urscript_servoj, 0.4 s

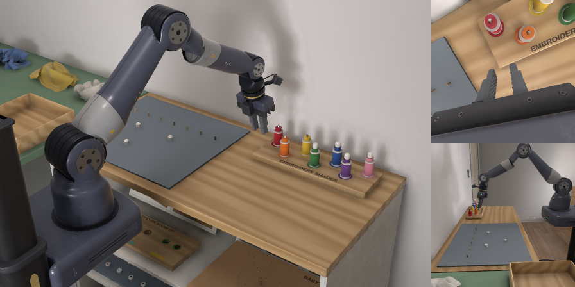R joints 12 56 62 0 50 -3, 661 -124 115, 20 -4 -98, -15 -99 1, 26. Torso joints 534. Base. Camera -700 -991 1009, 69 52 -51, 59 -80 -3
servoj([0.2053, 0.9757, 1.0854, 0.0047, 0.8721, -0.0560])
rq_move(195)
set_torso([0.534])
set_base([0.000, 0.000, 0.0000])

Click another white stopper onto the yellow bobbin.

servoj([0.0408, 0.9129, 1.2701, 0.0133, 0.7343, -0.0669])
set_base([0.000, 0.000, 0.0005])
